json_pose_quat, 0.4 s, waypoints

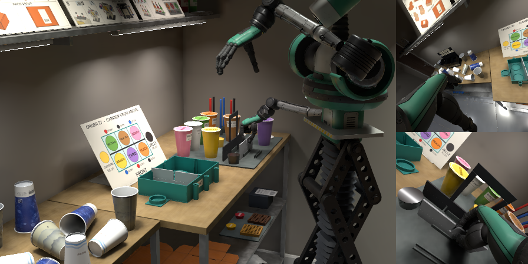R 169 -581 73, 8 -3 -100, 88 -47 8, 6, tips 15 34 124, 24 56 126, 6 54 126, -10 41 66, -22 39 60. L 412 179 530, 0 0 -100, -100 0 0, 96, tips 15 12 123, 21 -106 124, 4 -106 125, -13 -107 122, -28 -104 102. Base. Camera 799 1697 754, -16 -95 -26, -99 17 -1
{"right": {"position": [0.169, -0.581, 0.073], "rotation": [0.034, 0.857, 0.513, 0.025], "gripper": 0.006, "thumb": [0.015, 0.034, 0.124], "index": [0.024, 0.056, 0.126], "middle": [0.006, 0.054, 0.126], "ring": [-0.010, 0.041, 0.066], "little": [-0.022, 0.039, 0.060]}, "left": {"position": [0.412, 0.179, 0.530], "rotation": [0.000, 0.707, -0.707, 0.000], "gripper": 0.096, "thumb": [0.015, 0.012, 0.123], "index": [0.021, -0.106, 0.124], "middle": [0.004, -0.106, 0.125], "ring": [-0.013, -0.107, 0.122], "little": [-0.028, -0.104, 0.102]}, "base": [0.000, 0.000, 0.000]}

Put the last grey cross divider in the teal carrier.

{"right": {"gripper": 0.000, "thumb": [0.015, 0.044, 0.122], "index": [0.022, 0.049, 0.124], "middle": [0.006, 0.048, 0.123], "ring": [-0.010, 0.041, 0.065], "little": [-0.021, 0.039, 0.060]}}
